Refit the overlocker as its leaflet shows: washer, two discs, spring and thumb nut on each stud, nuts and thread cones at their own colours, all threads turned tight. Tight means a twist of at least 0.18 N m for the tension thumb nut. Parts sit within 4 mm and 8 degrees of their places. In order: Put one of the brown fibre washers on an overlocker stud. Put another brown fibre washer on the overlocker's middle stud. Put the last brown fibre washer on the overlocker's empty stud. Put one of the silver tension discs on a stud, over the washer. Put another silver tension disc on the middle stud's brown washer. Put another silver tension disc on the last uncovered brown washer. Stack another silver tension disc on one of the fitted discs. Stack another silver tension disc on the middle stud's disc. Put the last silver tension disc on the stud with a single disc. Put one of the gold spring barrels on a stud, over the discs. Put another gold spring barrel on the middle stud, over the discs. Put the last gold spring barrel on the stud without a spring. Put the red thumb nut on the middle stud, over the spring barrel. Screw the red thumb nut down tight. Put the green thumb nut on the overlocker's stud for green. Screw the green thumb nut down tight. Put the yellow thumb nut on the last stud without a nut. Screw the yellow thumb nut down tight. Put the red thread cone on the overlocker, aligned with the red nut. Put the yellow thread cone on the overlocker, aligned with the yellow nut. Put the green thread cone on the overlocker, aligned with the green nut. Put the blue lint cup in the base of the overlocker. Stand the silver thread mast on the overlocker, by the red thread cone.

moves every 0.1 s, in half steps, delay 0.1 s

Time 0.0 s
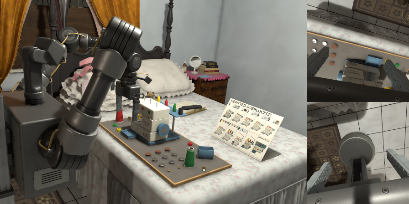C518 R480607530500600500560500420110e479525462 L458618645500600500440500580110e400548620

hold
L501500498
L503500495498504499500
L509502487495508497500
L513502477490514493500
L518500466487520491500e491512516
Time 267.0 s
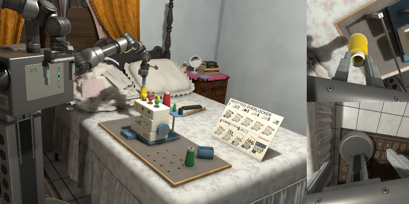C518 R411581543500600500444500417110e346499521 L491640784500600500491500400027e463559728

L531412451
L541426436
L552446424
L559462414
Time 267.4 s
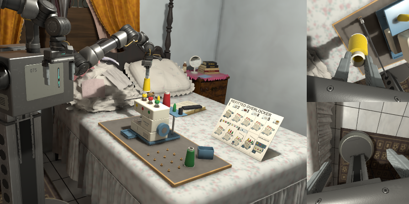C518 R411581543500600500444500417110e346499521 L498623774500600500491500400027e463547720

L561478408
L562486406
L561490408
L560490413
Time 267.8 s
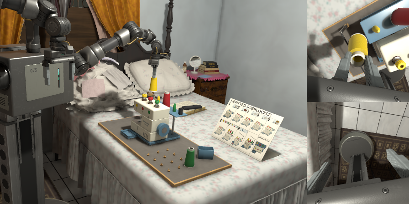C518 R411581543500600500444500417110e346499521 L510619756500600500491500400027e470541706

L544504433
L527516458
L514518480
hold
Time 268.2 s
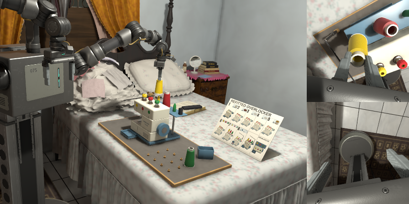C518 R411581543500600500444500417110e346499521 L519620744500600500491500400027e475540696

hold
hold
hold
L498500499
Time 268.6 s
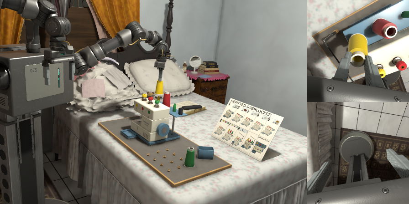C518 R411581543500600500444500417110e346499521 L519620744500600500491500400027e475540696

hold
L497504501
L497510501
L497526501499500497500
L498544499
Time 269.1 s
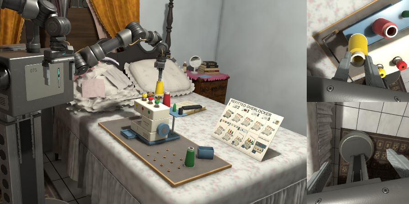C518 R411581543500600500444500417110e346499521 L518621744500600500491500400027e476541695

L498556499500500500500
L500560500
L500554500
L500546500
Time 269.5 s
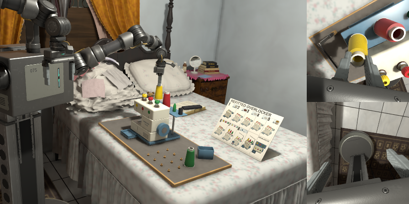C518 R411581543500600500444500417110e346499521 L518630744500600500490500400027e479546695

L498528499
hold
hold
hold
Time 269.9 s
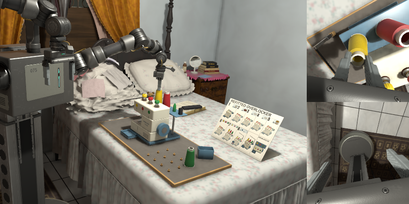C518 R411581543500600500444500417110e346499521 L518637744501600500491500400027e481550694

hold
L500502500500500500515
hold
hold
hold
